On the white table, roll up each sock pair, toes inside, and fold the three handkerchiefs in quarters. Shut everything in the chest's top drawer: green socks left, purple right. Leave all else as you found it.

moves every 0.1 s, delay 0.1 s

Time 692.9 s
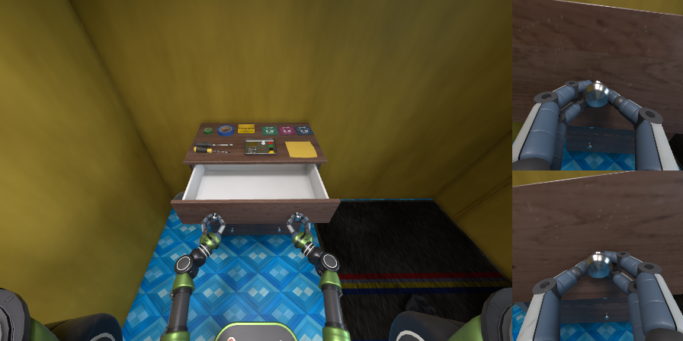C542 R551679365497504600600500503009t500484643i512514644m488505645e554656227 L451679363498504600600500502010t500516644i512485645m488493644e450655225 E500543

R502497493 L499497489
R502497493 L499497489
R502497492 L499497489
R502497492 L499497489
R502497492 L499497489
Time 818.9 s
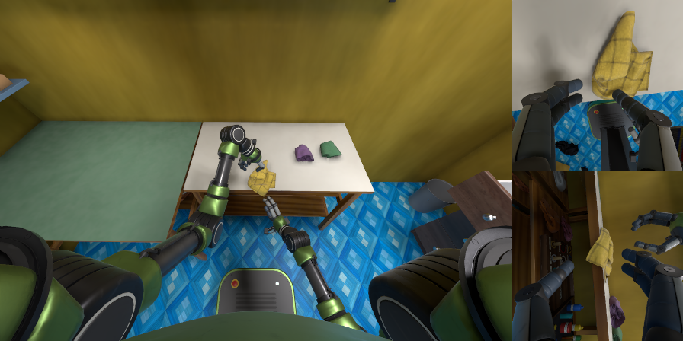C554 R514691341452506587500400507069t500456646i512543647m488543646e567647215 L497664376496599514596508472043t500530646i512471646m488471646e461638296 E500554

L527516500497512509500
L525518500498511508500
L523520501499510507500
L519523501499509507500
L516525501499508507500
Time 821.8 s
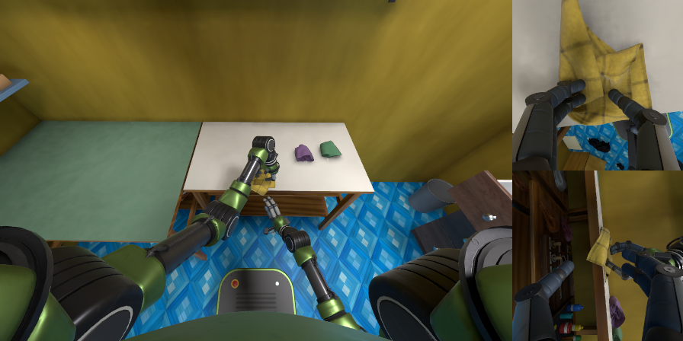C554 R514691341451506587500400507069t500456646i512543647m488543646e567647215 L510684378475596515582530451029t500522646i512476646m488477646e472632300 E500554

L497500501504500507500t500494499i500504500m500505500
L497500501504500508500t500495500i500504500m500505500
L497499501504500507500t500496500i500504500m500505500
L496498501502500504500t500496500i500504500m500505500
L495497501499500498500t500495500i500504500m500505500
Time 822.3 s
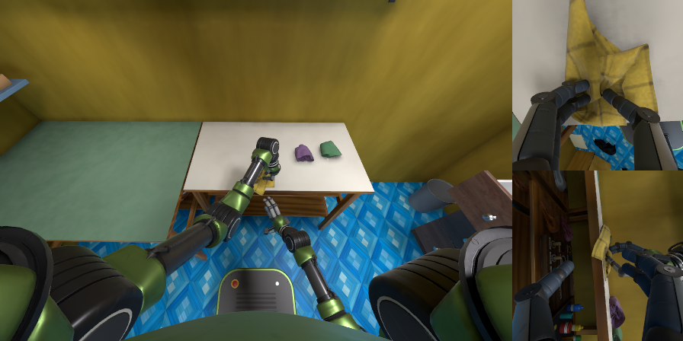C554 R514691341451506587500400507069t500456646i512543647m488543646e567647215 L508684379466592520579540453015t500515645i512481646m488484647e474632299 E500554

L495496502496500492500i500504500m500505500
L494495503493500487500t500495500i500504500m500505500
L494495503491500484500t500495500i500504500m500506500
L495496502490500483500t500494499i500505500m500506499
L496496501490500483500t500493499i500505500m500508499
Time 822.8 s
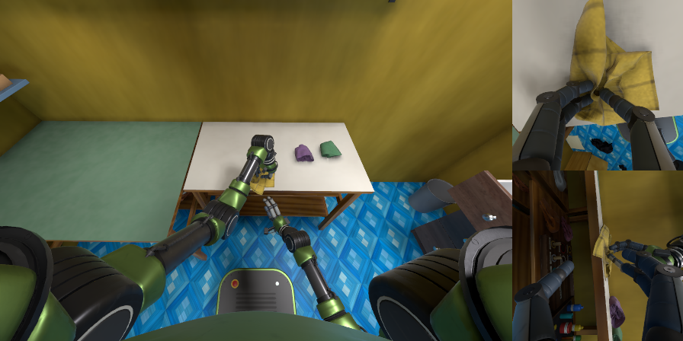C554 R514691341451506587500400507069t500456646i512543647m488543646e567647215 L507683380478597513583526451007t500511647i512486647m488488648e470631302 E500554

L497496500491500485500t500498499i500505500m500503499
L497496500493500489500i500505500
L499497500496500493500i500505500
L499498500i500506500
Li500506500
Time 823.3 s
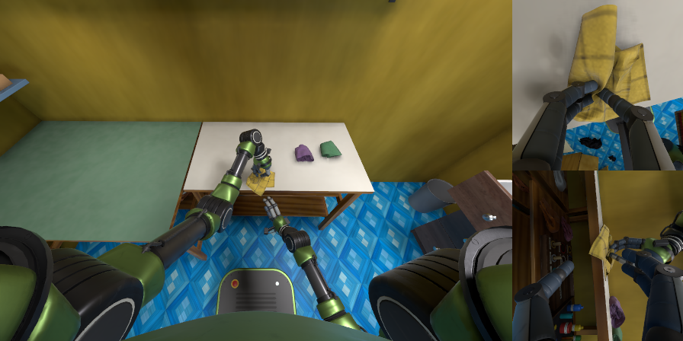C554 R514691341451506587500400507069t500456646i512543647m488543646e567647214 L506681380495600503586506449003t500511646i512492647m488489648e466630305 E500554

Li500507499
Lt500495498i500503498m500505498
Lt500491496i500506497m500508497
Lt500487494i500508495m500511495
hold
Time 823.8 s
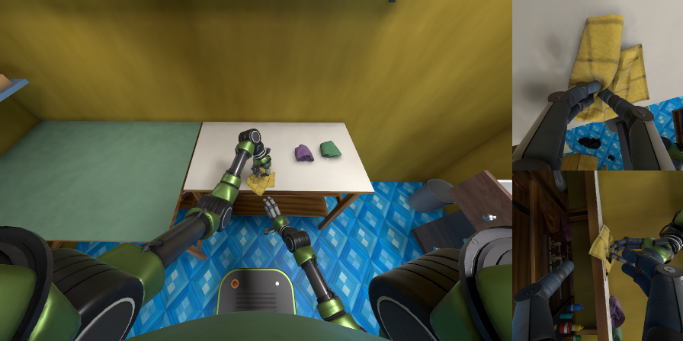C554 R514691341451506587500400507069t500456646i512543647m488543646e567647214 L506681380495600503586506449000t500509646i512496647m488491647e466630305 E500554

Lt500488495
Lm500508497
L499498499
L499495499501500499500
L498491500502500498500
L496488501503499497500
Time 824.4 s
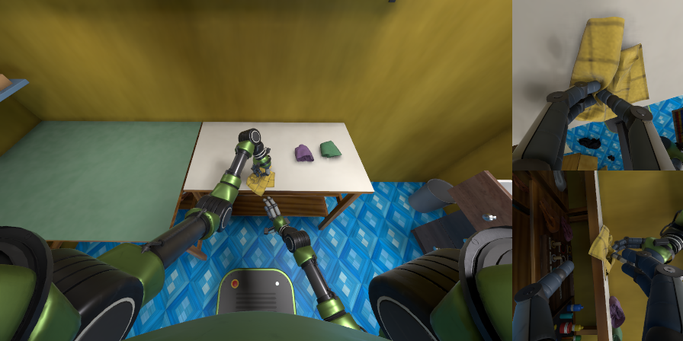C554 R514691341451506587500400507069t500456646i512543647m488543646e567647214 L506681380496600504586505449000t500508645i512495647m488493646e466630305 E500554

L495485503504499497500
L494485504504498497500
L493486506505498497500
L492487507505497496500
L492488507505497496500
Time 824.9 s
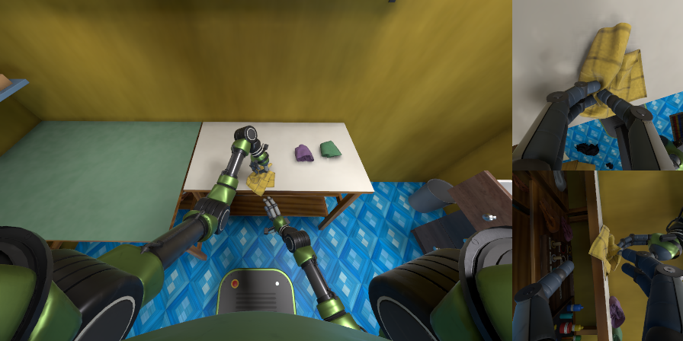C554 R514691341451506587500400507069t500456646i512543647m488543646e567647214 L504675382500600510587505452000t500508645i512495647m488493646e464632304 E500554

L491488508504497496500
L491490508504498497500
L492492507503498498500
L495495504
L497497502
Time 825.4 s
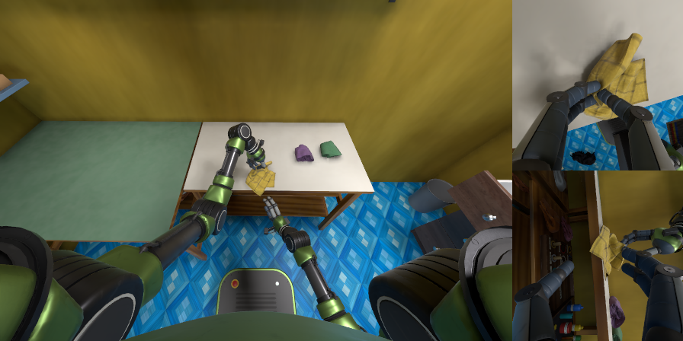C554 R514691341451506587500400507069t500456646i512543647m488543646e567647214 L501672385504599515589503455000t500508645i512495647m488493646e462633303 E500554

L498498500501500499500
L499499500
hold
hold
hold
hold
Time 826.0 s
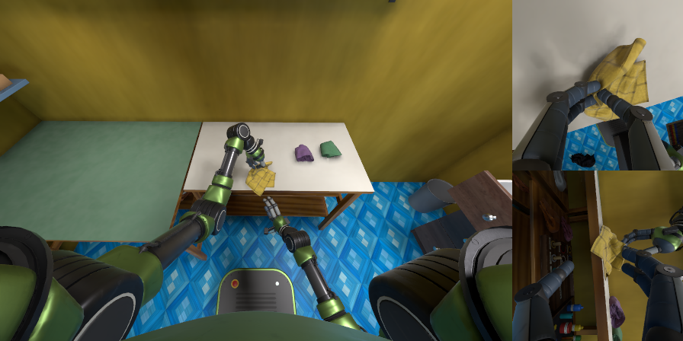C554 R514691341451506587500400507069t500456646i512543647m488543646e567647214 L501671386504599515589503455000t500508645i512495647m488493646e461633303 E500554

L498499501
L496499502
L493498506501499499500
L491498508
L489498511502498498500
L488498512502498498500
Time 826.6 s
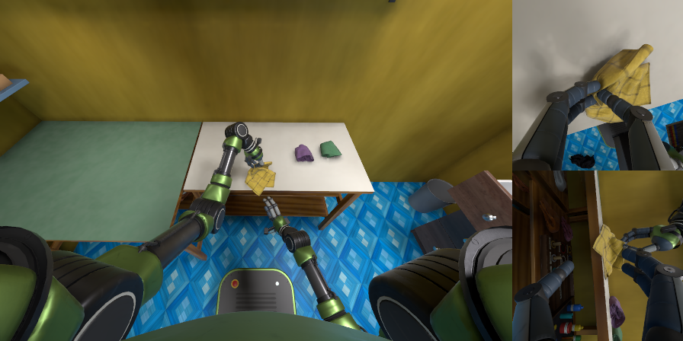C554 R514691341451506587500400507069t500456646i512543647m488543646e567647214 L498671388505599516590503456000t500508645i512495647m488493646e460632305 E500554

L488499512502498497500
L488499512
L488500512501499498500
L489499513502499498500
L488500513502498498500
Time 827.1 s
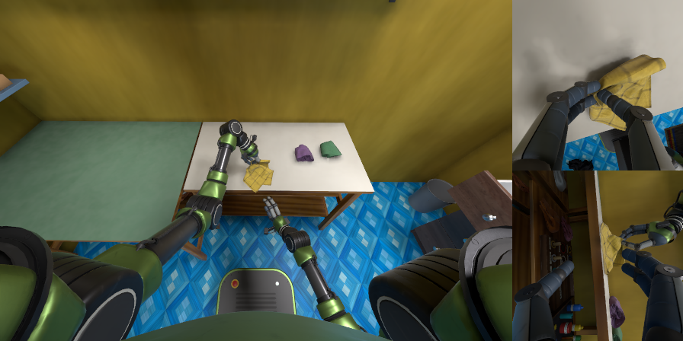C554 R514691341451506587500400507069t500456646i512543647m488543646e568647214 L494671394508598518590501457000t500508645i512495647m488493646e458630307 E500554

L489500514502498497500
L489502513
L489504513501498498500
L490505513502498498500
L490505513
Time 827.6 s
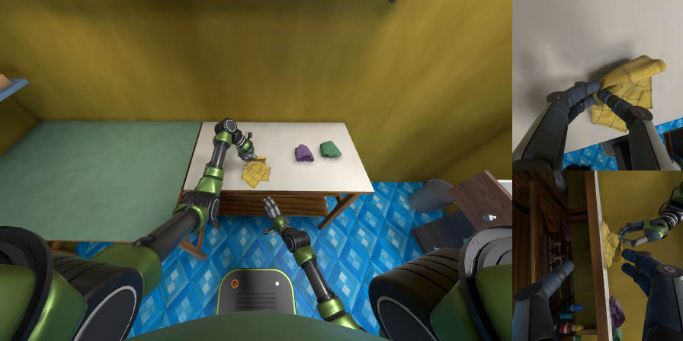C554 R514691341451506587500400507069t500456646i512543647m488543646e568647214 L489672400511597520592498460000t500508645i512495647m488493646e455628310 E500554

L491505512502499498500
L492506511502499498500
L493505509501499498500
L495504507
hold
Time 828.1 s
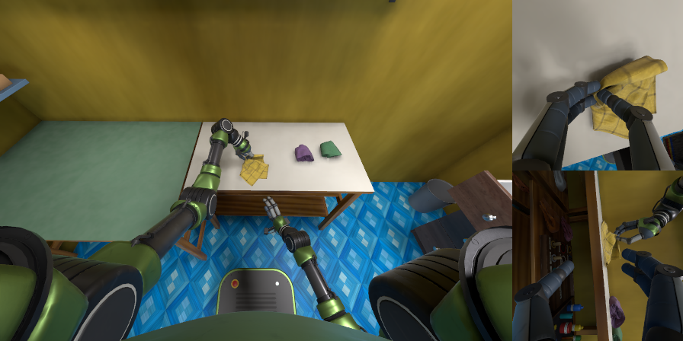C554 R514691341451506587500400507069t500456646i512543647m488543646e568647214 L487675404513597522592497461000t500508645i512495647m488493646e454626313 E500554

hold
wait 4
L501497497500499500500
L502494495
L504491492500498501500
L506488489500498502500
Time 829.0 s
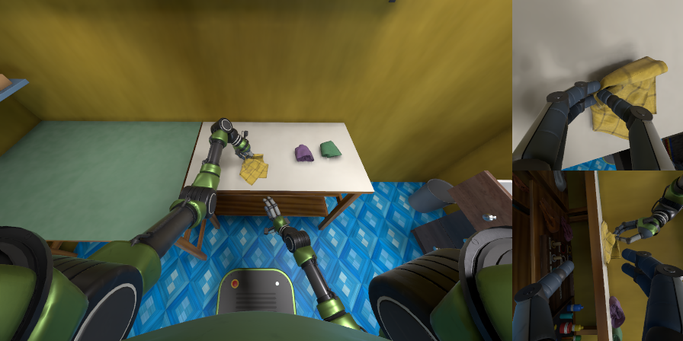C554 R514691341451506587500400507069t500456646i512543647m488543646e568647214 L487674404513597522592497462000t500508645i512495647m488493646e454626312 E500554

L507487487500498503500
L507487486500497502500
L507488485500497502500
L507489485500496501500
L508489484500496500500
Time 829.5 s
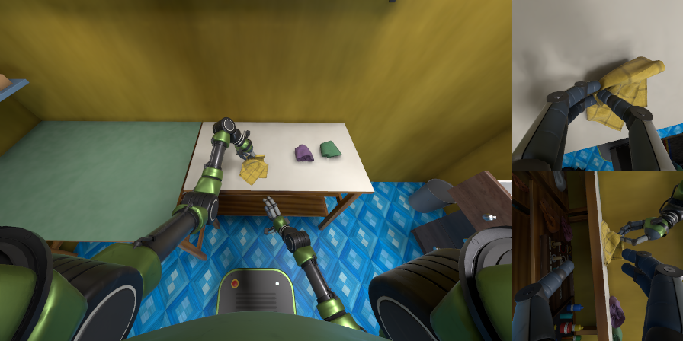C554 R514691341451506587500400507069t500456646i512543647m488543646e567647214 L489670399509597523594500465000t500508645i512495647m488493646e455630308 E500554

L507491484500495500500
L506492486500496500500
L505494489500496500500
L503495493
hold
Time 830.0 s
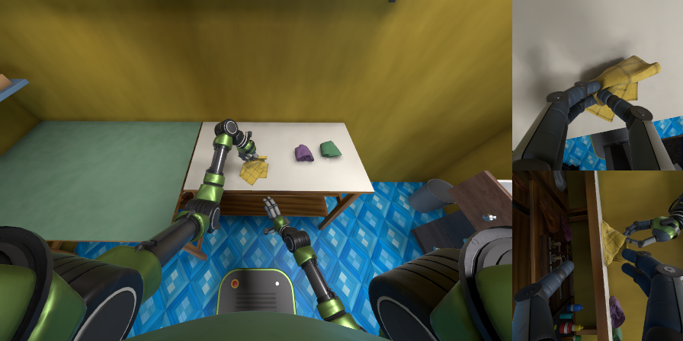C554 R514691341451506587500400507069t500456646i512543647m488543646e568647214 L492666394507597523596500471000t500508645i512495647m488493646e456634304 E500554

hold
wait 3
R500497499 L500497499
R500492499e500493501 L500492499e500492500
R500485499e500485501 L500485499e500485500
R500477499e500477501 L500477499e500477500
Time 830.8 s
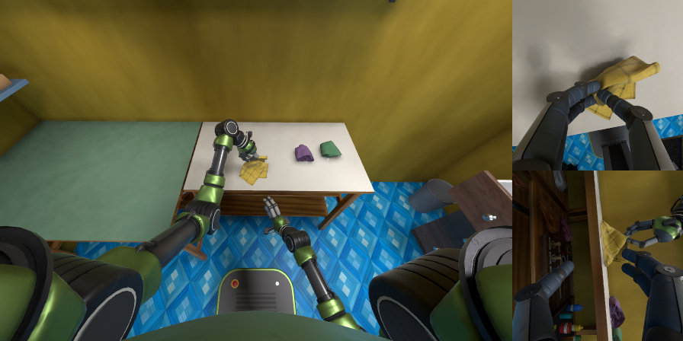C554 R514691341451506587500400507069t500456646i512543647m488543646e568646214 L492666393507597523596500471000t500508645i512495647m488493646e456633303 E500554

R499471499e500474500 L500471499e500473501
R499466499e500472500 L500466499e500471502
R499467499e500472500 L500466499e500471502
R500469499e500472500 L500468499e500471501
R500471499e499472501 L499471499e500472500
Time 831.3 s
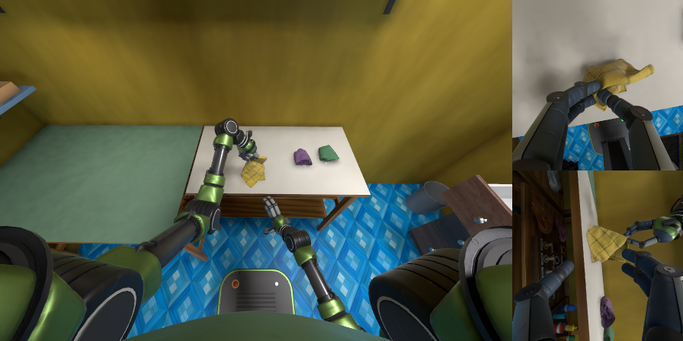C554 R514690341451506587500400507069t500456646i512543647m488543646e568646214 L492665394507597523596500471000t500508645i512495647m488493646e457632304 E500554

R500471499e499472501 L499471499e500472500
R500471499e499472501 L499471499e500472500
R500473499e499473501 L500472499e500472500
R500473499e499473501 L500473499e500472500
R499473499e500473501 L500473499e500472500
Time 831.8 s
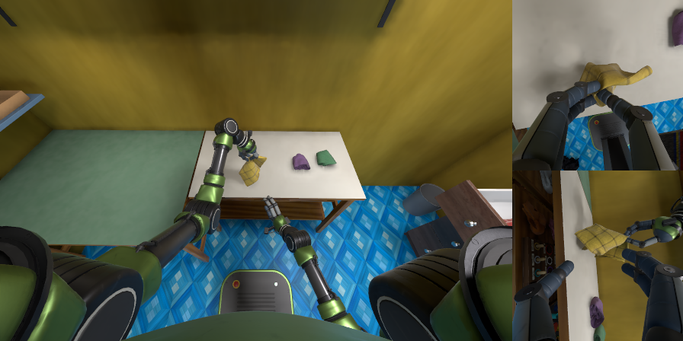C554 R514690341451506587500400507069t500456646i512543647m488543646e568647214 L492665394507597523596500471000t500508645i512495647m488493646e457633304 E500554

R499471500e500473501 L500472499e500472500
R499473499e500473501 L500472499e500472500
R500472499e499473501 L500472499e500472500
R500473499e499473501 L500472499e500472500
R500473499e499473501 L499473499e500472500
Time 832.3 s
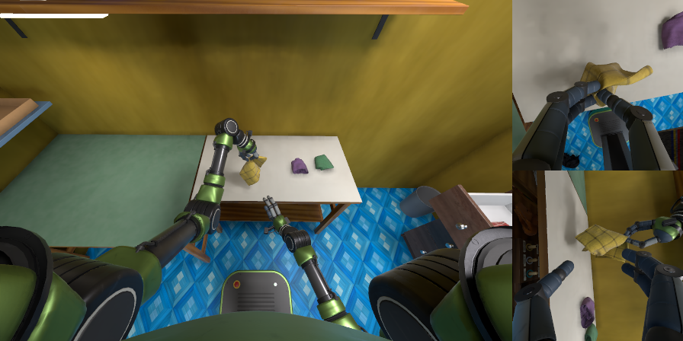C554 R514690341451506587500400507069t500456646i512543647m488543646e568646214 L492665394507597523596500471000t500508645i512495647m488493646e457632303 E500554

R500477499e499473502 L499477499e500473499
R500483499e499479502 L499483499e500478499
hold
hold
hold
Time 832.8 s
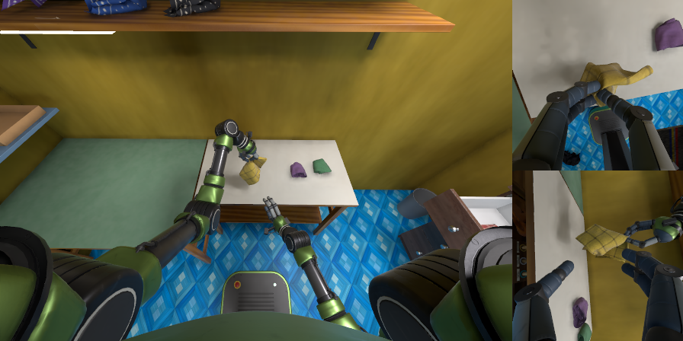C554 R514691341451506587500400507069t500456646i512543647m488543646e567647214 L492666394507597523596500471000t500508645i512495647m488493646e456634303 E500554

hold
hold
hold
hold
hold
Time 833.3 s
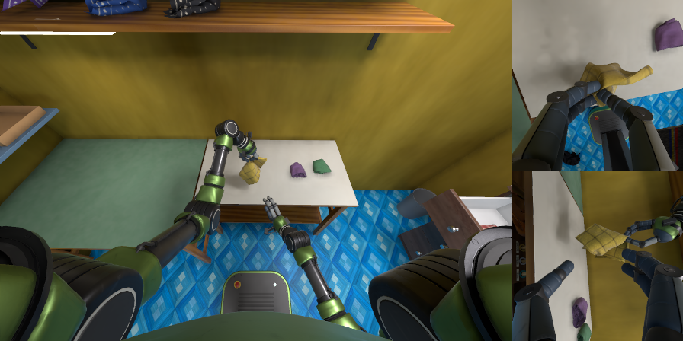C554 R514691341451506587500400507069t500456646i512543647m488543646e567647214 L492666394507597523596500471000t500508645i512495647m488493646e456634303 E500554

hold
hold
hold
hold
hold
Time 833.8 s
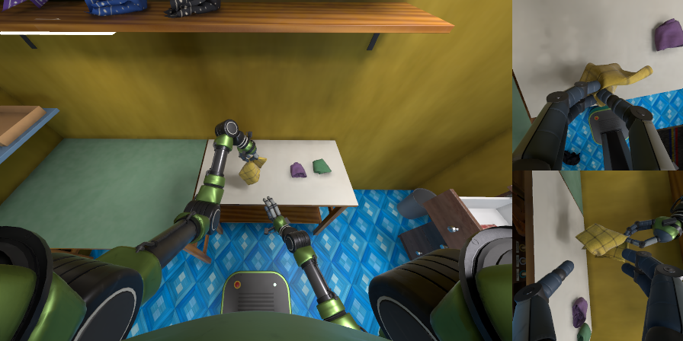C554 R514691341451506587500400507069t500456646i512543647m488543646e567647214 L492666394507597523596500471000t500508645i512495647m488493646e456634303 E500554

hold
hold
hold
hold
L500499498500500502500
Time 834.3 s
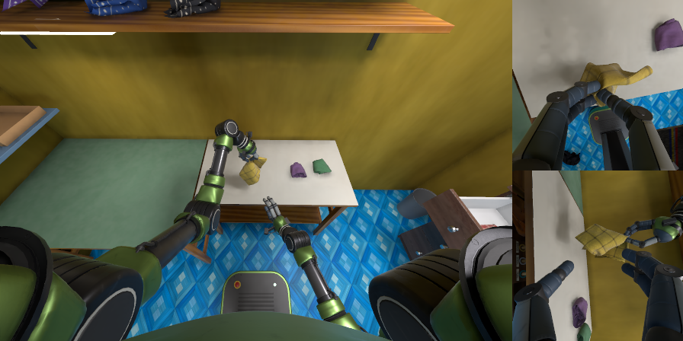C554 R514691341451506587500400507069t500456646i512543647m488543646e567647214 L492666394507597523596500471000t500508645i512495647m488493646e456634303 E500554

L500499497500500505500
L500499496501500509500
L499499496501500513500
L499499495501500516500
L499498494500500517500
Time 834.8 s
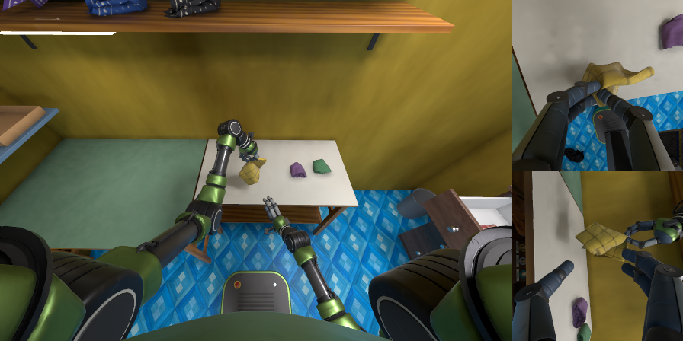C554 R514691341451506587500400507069t500456646i512543647m488543646e568647214 L492666393495597524595512471000t500508645i512495647m488493646e459633303 E500554

L499498494500500518500
L499499494500500518500
L499499495501500518500
L499499494501500518500
L499499494501500518500
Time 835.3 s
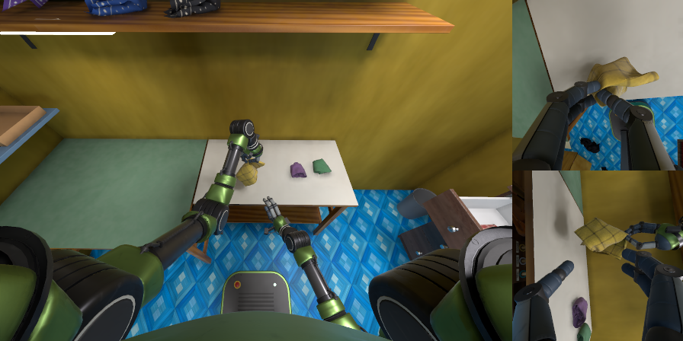C554 R514691341451506587500400507069t500456646i512543647m488543646e567647214 L491666391471593524589535471000t500508645i512495647m488493646e465632303 E500554

L499499494500500519500
L499500494500500519500
L499500494500500518500
L499500494501500518500
L499499494501500518500
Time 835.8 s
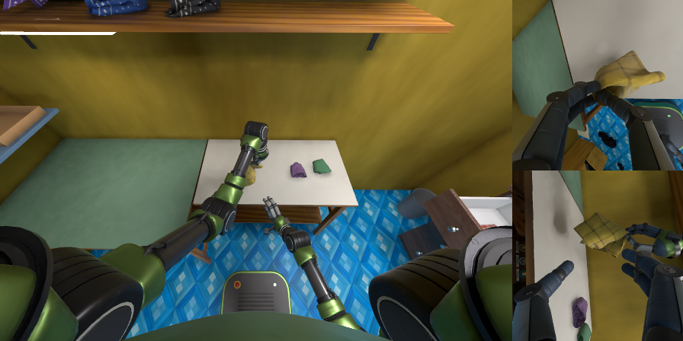C554 R514691341451506587500400507069t500456646i512543647m488543646e567647214 L490666389451584524579554471000t500508645i512495647m488493646e471630303 E500554

L498499495501500518500
L498500495500500517500
L498500496500500514500
L499500496500500510500
L499499497501500506500
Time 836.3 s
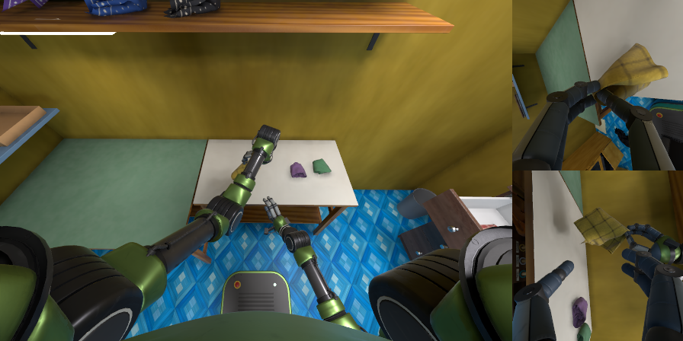C554 R514691341451506587500400507069t500456646i512543647m488543646e567647214 L489666387433570524564571472000t500507645i512495647m488493646e476628303 E500554

L499499498
hold
hold
hold
hold
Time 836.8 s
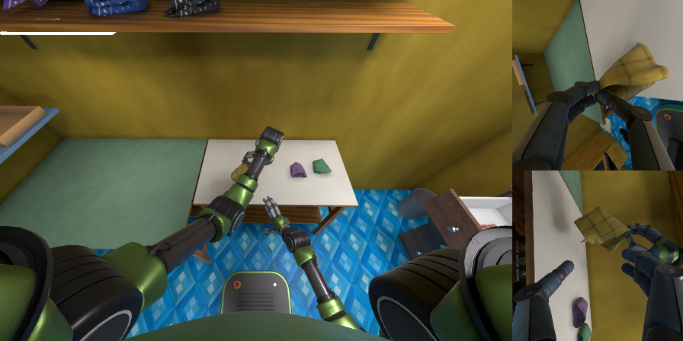C554 R514691341451506587500400507069t500456646i512543647m488543646e567647214 L489666387430567525562574472000t500507645i512495647m488493646e476628303 E500554

hold
hold
hold
hold
hold
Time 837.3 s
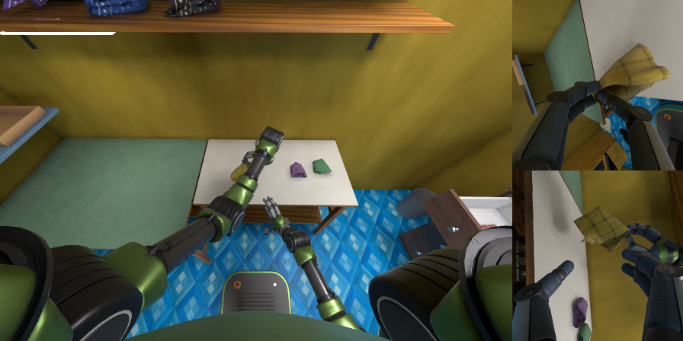C554 R514691341451506587500400507069t500456646i512543647m488543646e567647214 L489666387430567525562574472000t500507645i512495647m488493646e476628303 E500554

R501497501498500501500t500501500i500498500m500498500 L499500499499500498500
R503494504495500502500t500505500i500495500m500495500 L498500499499501496500
R506489508491500504500 L497500500499501493500
R508486511487499505500t500505500i500495500m500495500 L497500500499501490500
R510482514484499506500t500502500i500499500m500499500 L496500500499501488500
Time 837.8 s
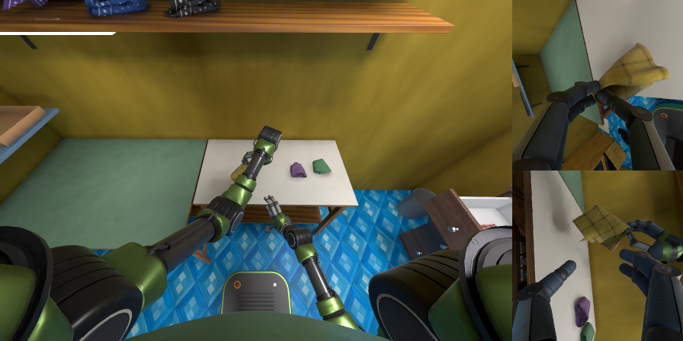C554 R516689343451512586504401515060t500461646i512538647m488538646e564648215 L489666387435572525566569471000t500507645i512495647m488493646e475629303 E500554

R511480516482499507500t500505499i500496500m500496500 L496501500499501487500
R511480517481499508500t500502500i500498500m500498500 L496501500499502486500
R511481517481499508500t500506499i500495500m500495500 L496501500499502486500
R510482517481499508500t500499500i500499500m500499500 L496501500499502485500
R509482517482499507500t500499500 L496501500499502486500
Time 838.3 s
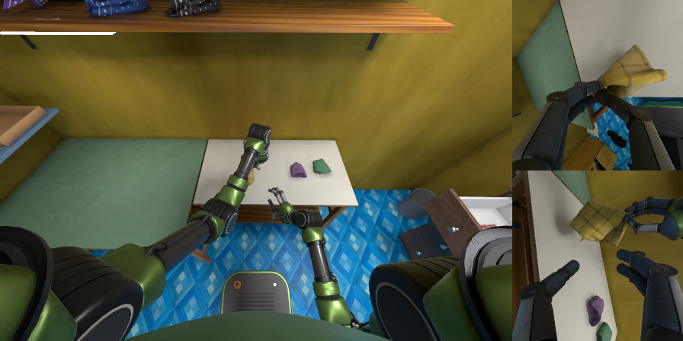C554 R520682350448528581513409540051t500466645i512534647m488534646e558651225 L488667388450583525577555468000t500507645i512495647m488493646e470632302 E500554

R508483518481499507500i500501500m500501500 L496502500499501486500
R506485518481499507500i500501500m500501500 L496502501499501486500
R505486518481499508500 L496501501499502485500
R503487518482499508500 L496501500498502486500
R502487518483501509500 L497502500499501486500
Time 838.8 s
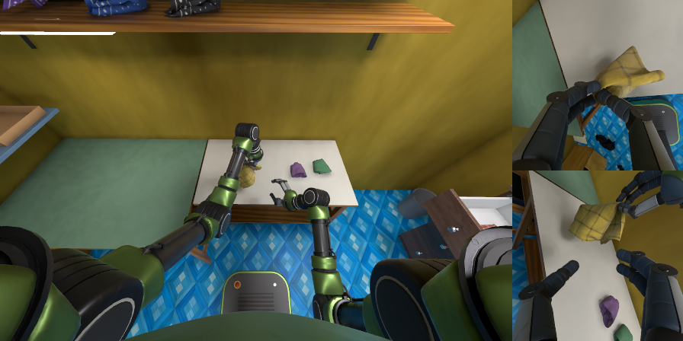C554 R523677357443542571522425562054t500464645i512535647m488535646e556654243 L487669388469592524586539465000t500507645i512495647m488493646e464634301 E500554

R501488519483502510500 L497502500500500487500
R501489519484504511500 L497502500500500487500
R501489519485505512500 L497502500500499488500
R500490519485505512500 L497502500500499488500
R499490519485505513500 L497502500501499488500
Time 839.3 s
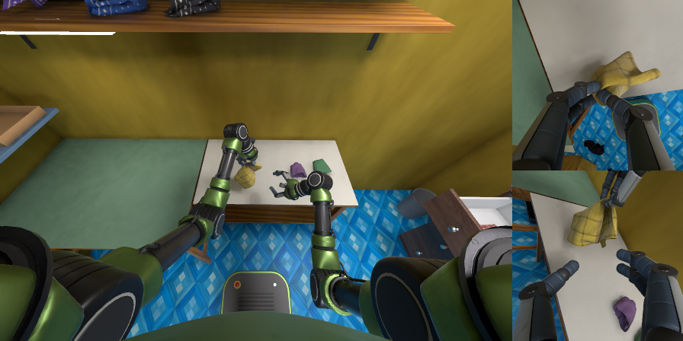C554 R523672366439549563536447576054t500464645i512535647m488535646e557653258 L486670389487596524591521466000t500507645i512495647m488493646e459635300 E500554

R499490520485505513500 L497502499501500488500
R499491520485505513500 L497502500501499488500
R498492520485505512500 L498502500501499488500
R497492520485505512500 L498503500501499488500
R497492520485505512500 L498503500501500488500
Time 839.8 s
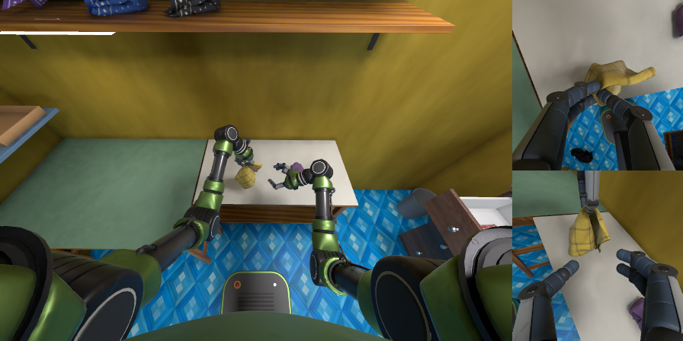C554 R523669373435550557548469582054t500464645i512535647m488535646e559651270 L486671389501597525594508467000t500507645i512495647m488493646e455637298 E500554

R496493520485505513500 L498503499500500488500
R496494520486505512500 L497502499500499488500
R495495519486505512500 L498502500500499488500
R496496516489504509500 L498502500501499490500
R496497512491504507500 L499501499501500493500
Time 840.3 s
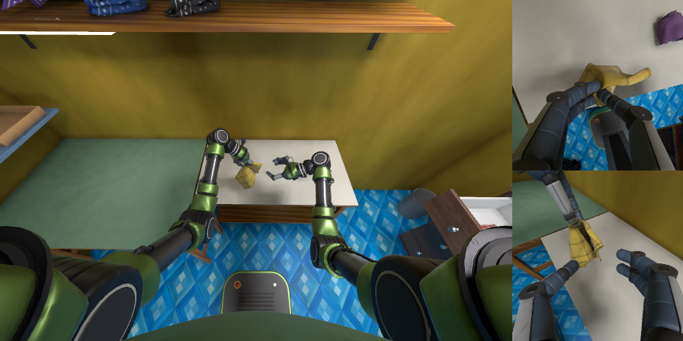C554 R521667381431550552557494582054t500464645i512535647m488535646e560647281 L486672389516595525594493468000t500507645i512495647m488493646e451639296 E500554

L499500499501500496500
hold
R500499500500500501500 L500499499500500499500
hold
R500499499
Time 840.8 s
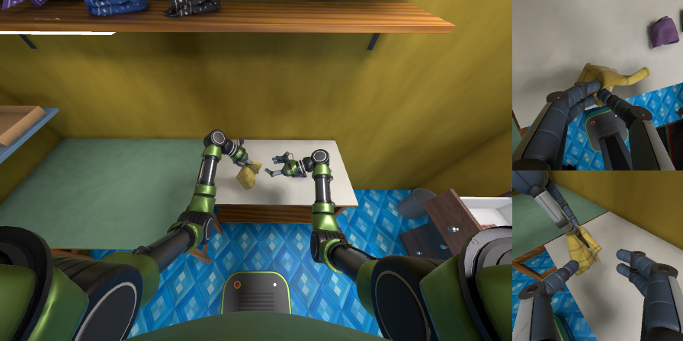C554 R520667383430550551559500581054t500464645i512535647m488535646e561646283 L486673389520595526594489467000t500507645i512495647m488493646e451639296 E500554

R500499499500500500500
hold
hold
hold
hold
